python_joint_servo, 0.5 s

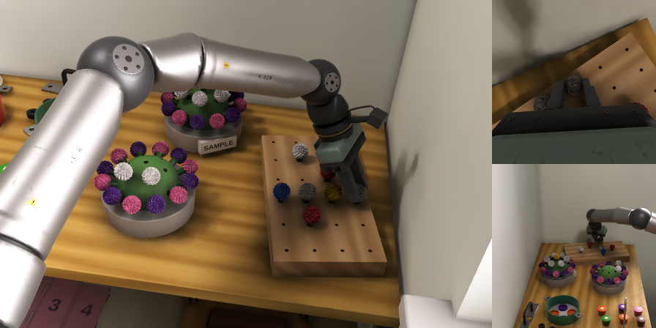R joints 4 68 -54 65 26 56 66, 580 -429 69, -16 -45 -88, -94 33 0, 29. Torso joints 536. Camera -218 -307 736, 78 9 -62, 14 -99 4
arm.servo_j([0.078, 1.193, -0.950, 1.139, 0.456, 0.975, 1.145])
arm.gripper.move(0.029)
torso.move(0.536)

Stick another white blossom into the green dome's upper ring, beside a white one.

arm.servo_j([0.077, 1.167, -0.958, 1.135, 0.443, 1.000, 1.138])
arm.gripper.move(0.020)
